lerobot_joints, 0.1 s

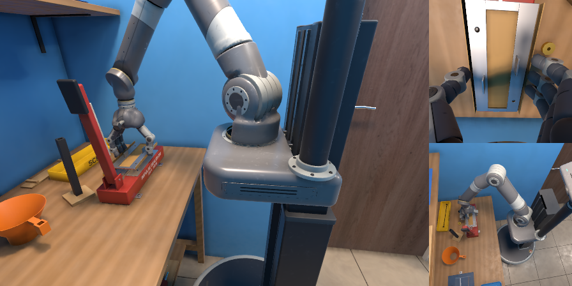R joints 36 30 16 118 -23 38 -20, 500 -182 113, 2 0 -100, 100 -2 2, 98, tips 0 -63 176, 30 58 178, 0 58 178, -30 58 178. Torso joints 811. Base. Camera 85 561 511, 11 -90 -43, -99 -12 -1
{"j1.pos": 36.0, "j2.pos": 29.8, "j3.pos": 15.5, "j4.pos": 117.8, "j5.pos": -23.5, "j6.pos": 38.3, "j7.pos": -20.1, "grip.pos": 65, "thumb_x.pos": 0.0, "thumb_y.pos": -63.4, "thumb_z.pos": 175.8, "index_x.pos": 30.3, "index_y.pos": 58.3, "index_z.pos": 178.4, "middle_x.pos": 0.0, "middle_y.pos": 58.3, "middle_z.pos": 178.1, "ring_x.pos": -30.3, "ring_y.pos": 58.5, "ring_z.pos": 178.1, "t1.pos": 811.2, "forward.pos": 0.0, "left.pos": 0.0, "turn_left.pos": 0.0}

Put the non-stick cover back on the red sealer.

{"j1.pos": 36.1, "j2.pos": 29.7, "j3.pos": 15.5, "j4.pos": 118.2, "j5.pos": -23.4, "j6.pos": 37.9, "j7.pos": -20.0, "grip.pos": 55, "thumb_x.pos": 0.0, "thumb_y.pos": -45.9, "thumb_z.pos": 175.2, "index_x.pos": 30.3, "index_y.pos": 49.5, "index_z.pos": 178.1, "middle_x.pos": 0.0, "middle_y.pos": 48.2, "middle_z.pos": 177.9, "ring_x.pos": -30.3, "ring_y.pos": 49.9, "ring_z.pos": 177.7, "t1.pos": 811.3, "forward.pos": 0.0, "left.pos": 0.0, "turn_left.pos": 0.0}
